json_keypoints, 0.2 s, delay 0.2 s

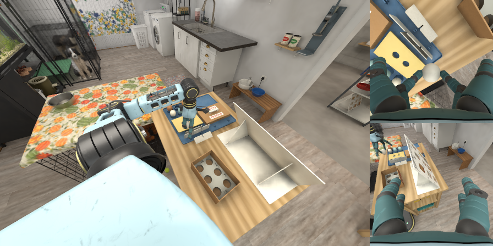R 476 -286 348, 47 73 -49, 84 -55 -2, 112, tips 19 -66 131, 19 66 131, -19 66 131, -19 -66 131. L 394 386 157, 4 -2 -100, -79 -61 -2, 112, tips 18 92 115, 19 -87 119, -19 -26 132, -19 26 132. Base. Head 52 49. Camera 101 62 663, 41 52 -75, 78 -62 0
{"right": {"points": [420.1, -373.6, 406.7, 421.1, -249.6, 348.7, 531.5, -321.4, 346.7], "thumb": [18.6, -65.9, 131.2], "index": [18.6, 65.7, 131.2], "middle": [-18.6, 65.7, 131.2], "ring": [-18.6, -65.7, 131.2]}, "left": {"points": [389.9, 388.6, 276.7, 342.2, 346.1, 155.6, 446.4, 426.6, 158.0], "thumb": [18.3, 92.1, 115.1], "index": [18.6, -87.1, 118.6], "middle": [-18.6, -25.5, 131.7], "ring": [-18.6, 25.6, 131.8]}, "base": [0.0, 0.0, 0.000], "head": [0.899, 0.852]}

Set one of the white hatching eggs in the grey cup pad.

{"right": {"points": [420.1, -373.9, 406.5, 421.1, -249.8, 348.6, 531.5, -321.6, 346.5]}, "left": {"points": [377.7, 330.9, 276.8, 307.3, 297.7, 164.3, 431.5, 339.4, 151.2], "index": [18.6, -87.0, 118.7], "middle": [-18.6, -17.4, 130.2], "ring": [-18.6, 17.4, 130.2]}}
